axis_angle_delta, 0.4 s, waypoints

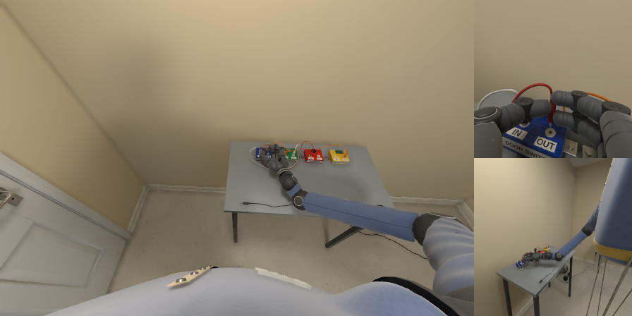R 836 -141 81, 94 31 -14, 31 -95 1, 1, tips 0 -14 160, 15 7 161, -15 11 161. Base. Camera 130 -2 905, 60 4 -80, 6 -100 0

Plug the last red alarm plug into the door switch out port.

position: 0.0 0.0 -1.2; rotation: -0.32 -0.94 -0.11 0.2; gripper: 0.0; thumb: 0.0 2.0 -1.4; index: 0.0 -1.7 -1.1; middle: 0.0 -1.7 -1.0
base: 0.0 0.0 0.0
